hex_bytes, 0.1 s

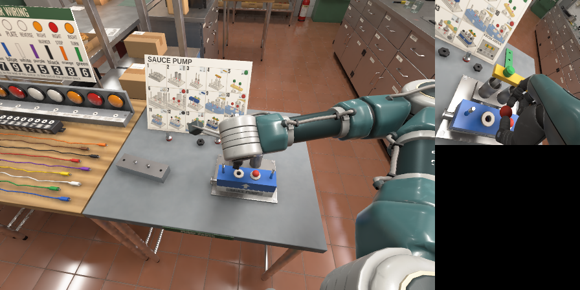R 65 457 343, -1 100 -1, 39 1 92, 8, tips 18 30 107, 18 62 108, 7 44 65, -10 42 58, -22 41 52. Base. Head -23 49. Camera 1467, 0 75 66, 100 0 0

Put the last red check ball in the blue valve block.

8017F98AD800800800FFF800800800800800800800800800800800800800800800800800800800800
